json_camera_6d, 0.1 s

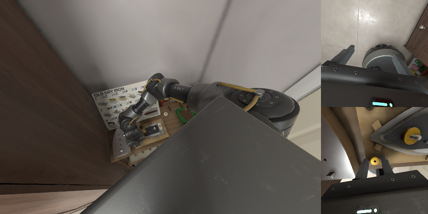R -155 252 779, 0 57 82, 88 -38 27, 35. L -277 961 596, 0 57 82, -32 -78 54, 110. Base. Head -40 55. Camera 1609, 0 -57 -82
{"right": {"position": [-0.155, 0.252, 0.779], "rotation": [-0.466, -0.727, 0.504, 0.885, -0.381, 0.269], "gripper": 0.035}, "left": {"position": [-0.277, 0.961, 0.596], "rotation": [-0.948, 0.260, -0.183, -0.318, -0.778, 0.542], "gripper": 0.110}, "base": [0.000, 0.000, 0.000], "head": [-0.697, 0.959]}

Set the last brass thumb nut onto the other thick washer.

{"right": {"position": [-0.154, 0.253, 0.779], "rotation": [-0.466, -0.727, 0.504, 0.885, -0.380, 0.269], "gripper": 0.018}, "left": {"position": [-0.277, 0.961, 0.596], "rotation": [-0.948, 0.260, -0.183, -0.318, -0.778, 0.542], "gripper": 0.110}, "base": [0.000, 0.000, 0.000], "head": [-0.697, 0.959]}
